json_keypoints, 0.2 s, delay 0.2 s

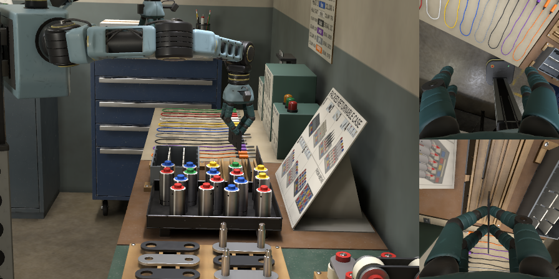R 558 -255 135, 1 0 -100, -98 18 -1, 0, tips 19 -7 130, 19 6 130, -19 6 131, -19 -8 131. L 464 174 337, 0 0 -100, 0 -100 0, 112, tips 19 66 131, 19 -66 131, -19 -66 131, -19 66 131. Base. Camera -364 -1911 603, 43 86 -26, 90 -44 3
{"right": {"points": [556.9, -254.8, 255.4, 568.0, -256.4, 135.5, 548.3, -252.7, 135.3], "thumb": [18.6, -7.3, 130.0], "index": [18.6, 6.3, 130.2], "middle": [-18.6, 5.6, 130.9], "ring": [-18.6, -8.0, 130.8]}, "left": {"points": [464.4, 173.7, 457.4, 464.1, 107.8, 337.4, 464.0, 239.5, 337.3], "thumb": [18.6, 66.1, 131.0], "index": [18.6, -66.1, 131.1], "middle": [-18.6, -66.1, 131.0], "ring": [-18.6, 66.1, 131.0]}, "base": [0.0, 0.0, 0.000]}

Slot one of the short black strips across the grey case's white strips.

{"right": {"points": [494.5, -218.3, 260.2, 503.2, -213.4, 140.2, 485.2, -222.1, 140.2], "thumb": [18.6, 3.4, 124.7], "index": [18.6, -10.3, 121.4], "middle": [-18.6, -12.7, 120.9], "ring": [-18.6, 11.2, 121.0]}, "left": {"points": [464.6, 173.5, 457.3, 464.4, 107.6, 337.4, 464.3, 239.3, 337.3]}, "base": [0.0, -0.2, 0.000]}
